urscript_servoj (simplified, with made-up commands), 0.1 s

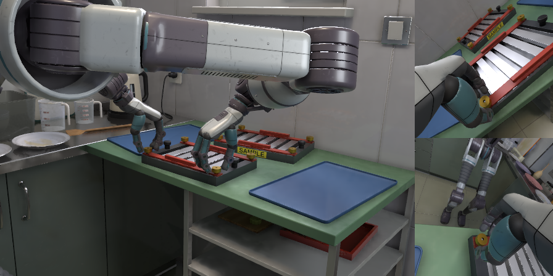R joints 113 43 -103 103 121 -80 -103, 565 -119 58, 0 1 -100, -91 41 1, 35, tips 21 30 153, 30 86 154, 5 86 154. L joints 95 62 -93 140 30 -75 81, 534 161 58, 0 0 -100, -99 10 0, 35, tips 22 -30 153, 30 -86 155, 5 -86 154. Torso joints 436. Base. Camera -315 -944 477, 69 67 -27, 71 -71 2
right: servoj([1.9650, 0.7429, -1.7948, 1.7988, 2.1073, -1.3958, -1.7907])
right: rq_move(180)
right: set_thumb([0.021, 0.030, 0.153])
right: set_index([0.030, 0.086, 0.154])
right: set_middle([0.005, 0.086, 0.154])
left: servoj([1.6652, 1.0881, -1.6147, 2.4499, 0.5150, -1.3144, 1.4082])
left: rq_move(180)
left: set_thumb([0.022, -0.030, 0.153])
left: set_index([0.030, -0.086, 0.155])
left: set_middle([0.005, -0.086, 0.154])
set_torso([0.436])
set_base([0.000, 0.000, 0.0000])

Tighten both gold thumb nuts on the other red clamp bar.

right: servoj([1.9671, 0.7335, -1.7983, 1.7930, 2.1017, -1.4119, -1.7962])
right: rq_move(179)
right: set_index([0.030, 0.086, 0.155])
left: servoj([1.6676, 1.0835, -1.6135, 2.4486, 0.5247, -1.3235, 1.4073])
left: set_thumb([0.022, -0.031, 0.153])
left: set_index([0.029, -0.086, 0.155])
left: set_middle([0.005, -0.085, 0.154])
set_base([0.000, 0.000, 0.0002])
